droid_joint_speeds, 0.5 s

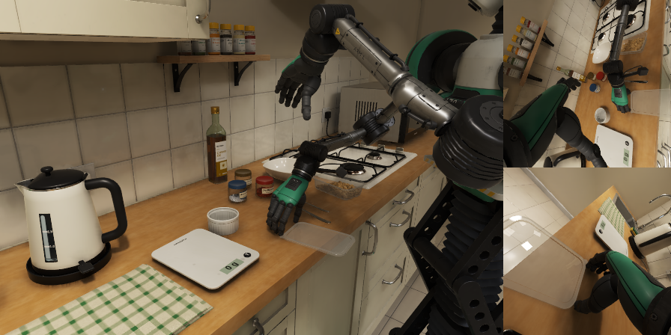R joints 20 42 -44 107 39 -53 -5, 442 -117 924, 10 -7 -99, 67 74 1, 72, tips 12 3 124, 20 90 125, 4 90 125, -13 91 122, -27 89 109. L joints 71 27 -51 103 81 -83 -28, 448 -19 1252, 26 -1 -97, 0 100 -1, 96, tips 15 36 106, 21 -129 107, 4 -130 108, -13 -131 105, -31 -125 84. Torso joints 419. Camera 603 745 1385, -6 -95 -32, -100 7 -1

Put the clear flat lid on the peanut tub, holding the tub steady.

[-0.03, -0.01, -0.01, 0.05, -0.06, -0.02, 0.05, 0.27, 0.000, 0.000, 0.000, 0.000, 0.000, 0.000, 0.000, 0.000, 0.000, 0.000, 0.000, 0.000, 0.000, 0.000, 0.000, 0.00, 0.00, 0.00, 0.00, 0.00, 0.00, 0.00, 0.00, 0.000, 0.000, 0.000, 0.000, 0.000, 0.000, 0.000, 0.000, 0.000, 0.000, 0.000, 0.000, 0.000, 0.000, 0.000, 0.000]
